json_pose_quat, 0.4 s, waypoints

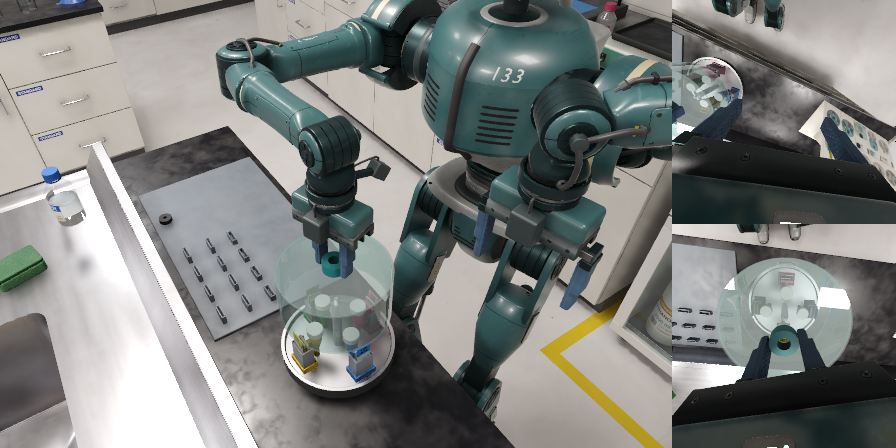R 430 9 230, 0 0 -100, -14 99 0, 37. L 334 249 325, 0 0 -100, 0 100 0, 110. Base. Camera 783 417 797, -49 -55 -67, -73 68 -3
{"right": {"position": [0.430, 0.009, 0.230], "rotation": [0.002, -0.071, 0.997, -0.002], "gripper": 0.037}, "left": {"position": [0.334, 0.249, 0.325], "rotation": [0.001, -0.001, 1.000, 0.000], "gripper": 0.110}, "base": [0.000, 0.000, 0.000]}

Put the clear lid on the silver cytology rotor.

{"right": {"position": [0.431, 0.009, 0.188], "gripper": 0.000}}
